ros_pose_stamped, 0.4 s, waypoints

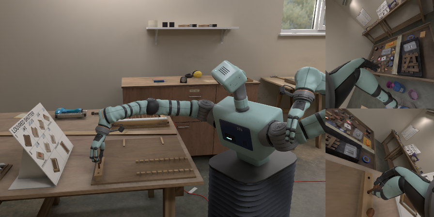R 760 -268 879, 0 0 -100, 90 44 0, 8, tips 13 31 105, 20 51 105, 5 51 106. L 343 374 1102, 0 -1 -100, -94 -34 0, 81, tips 13 10 103, 18 -89 104, 3 -90 105. Base. Camera 1198 809 1441, -57 -77 -28, -80 59 0
right_pose: {position: {x: 0.7602, y: -0.2677, z: 0.8787}, orientation: {x: -0.529, y: -0.849, z: 0.000, w: 0.002}}
right_gripper: {position: 0.0079}
right_thumb: {thumb_x: 0.0132, thumb_y: 0.0305, thumb_z: 0.1047}
right_index: {index_x: 0.0204, index_y: 0.0510, index_z: 0.1055}
right_middle: {middle_x: 0.0050, middle_y: 0.0510, middle_z: 0.1056}
left_pose: {position: {x: 0.3426, y: 0.3737, z: 1.1020}, orientation: {x: 0.818, y: -0.575, z: 0.001, w: 0.003}}
left_gripper: {position: 0.0806}
left_thumb: {thumb_x: 0.0127, thumb_y: 0.0103, thumb_z: 0.1033}
left_index: {index_x: 0.0178, index_y: -0.0891, index_z: 0.1043}
left_middle: {middle_x: 0.0034, middle_y: -0.0895, middle_z: 0.1052}
base: {forward: 0.0000, left: 0.0000, turn_left: 0.000}

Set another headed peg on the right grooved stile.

right_pose: {position: {x: 0.7533, y: -0.2671, z: 0.9262}, orientation: {x: -0.529, y: -0.849, z: 0.001, w: 0.002}}
right_gripper: {position: 0.0000}
right_thumb: {thumb_x: 0.0147, thumb_y: 0.0451, thumb_z: 0.0992}
right_index: {index_x: 0.0185, index_y: 0.0439, index_z: 0.1025}
right_middle: {middle_x: 0.0048, middle_y: 0.0432, middle_z: 0.1024}
left_pose: {position: {x: 0.3423, y: 0.3736, z: 1.1021}, orientation: {x: 0.818, y: -0.575, z: 0.001, w: 0.003}}
